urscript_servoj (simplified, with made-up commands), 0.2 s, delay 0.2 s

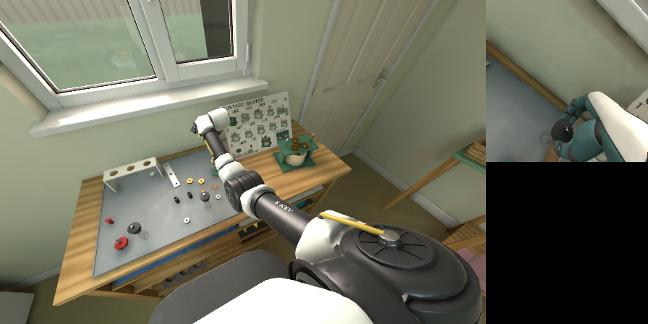R joints 51 -7 52 -6 -66 2, 695 -164 992, 0 0 -100, 100 4 0, 33, tips 15 21 124, 24 69 125, 6 69 125, -9 41 57, -21 41 52. Torso joints 441. Base. Head -25 48. Camera 66 -36 1542, 60 -28 -75, -42 -91 0
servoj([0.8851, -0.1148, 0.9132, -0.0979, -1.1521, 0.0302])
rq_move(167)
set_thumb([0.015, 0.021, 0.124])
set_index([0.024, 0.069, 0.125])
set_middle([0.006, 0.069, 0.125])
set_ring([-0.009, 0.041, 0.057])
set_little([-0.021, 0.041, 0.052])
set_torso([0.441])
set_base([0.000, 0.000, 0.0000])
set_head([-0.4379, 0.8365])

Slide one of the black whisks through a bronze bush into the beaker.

servoj([0.6518, -0.0909, 1.4293, -0.1663, -1.4363, 0.1039])
rq_move(207)
set_thumb([0.017, 0.037, 0.121])
set_index([0.023, 0.062, 0.124])
set_middle([0.006, 0.061, 0.123])
set_ring([-0.010, 0.043, 0.056])
set_base([0.000, 0.000, -0.0001])
